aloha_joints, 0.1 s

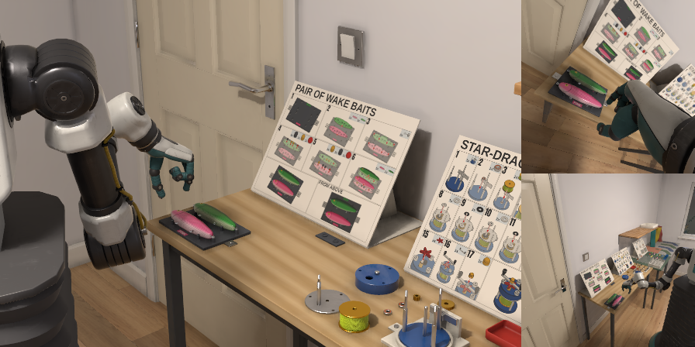R joints 12 10 103 -26 -99 60, 438 -378 143, 1 -1 -100, 36 -93 1, 28, tips 15 17 124, 15 76 125, 6 43 74, -10 40 66, -21 39 59. Torso joints 443. Base. Camera -1195 -222 837, 91 -19 -38, -22 -98 -2
[0.217, 0.166, 1.797, -0.449, -1.722, 1.052, 0.29, 0.015, 0.017, 0.124, 0.015, 0.076, 0.125, 0.006, 0.043, 0.074, -0.010, 0.040, 0.066, -0.021, 0.039, 0.059, 0.443, 0.000, 0.000, 0.000]

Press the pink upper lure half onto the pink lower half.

[0.124, 0.120, 1.916, -0.489, -1.755, 1.039, 0.29, 0.015, 0.017, 0.124, 0.015, 0.076, 0.125, 0.006, 0.043, 0.075, -0.010, 0.040, 0.066, -0.021, 0.039, 0.059, 0.443, 0.000, 0.000, 0.000]
